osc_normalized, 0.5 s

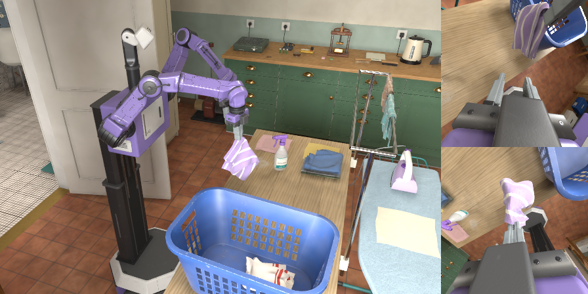R 573 -61 1234, 5 4 -100, -37 -93 -6, 2. L 493 96 1218, 30 -53 -79, -67 -71 21, 41. Base. Camera 963 -1373 2032, -29 80 -53, 94 34 -1

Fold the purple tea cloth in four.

[0.021, 0.002, -0.006, -0.032, 0.054, -0.341, 0.97, -0.147, 0.007, -0.215, -0.148, -0.389, -0.146, 0.07, 0.000, 0.000, 0.000]
